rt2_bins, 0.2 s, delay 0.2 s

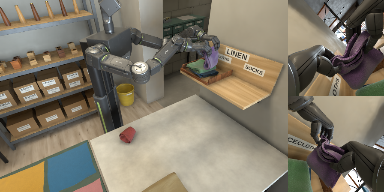R 658 102 473, 55 22 -80, 78 20 59, 11, tips 15 29 104, 18 54 105, 3 53 105, -11 48 103, -23 49 92. L 691 175 481, 54 -30 -79, -69 38 -62, 8, tips 13 -32 103, 18 -52 105, 3 -52 104, -11 -48 102, -23 -50 92. Base. Camera 759 -935 907, -38 72 -58, 90 42 -8

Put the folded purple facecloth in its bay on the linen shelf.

0 127 129 124 128 129 128 254 128 128 128 128 128 128 128 128 128 128 128 128 128 128 128 126 129 124 128 128 128 255 128 128 128 128 128 128 128 128 128 128 128 128 128 128 128 128 128 128
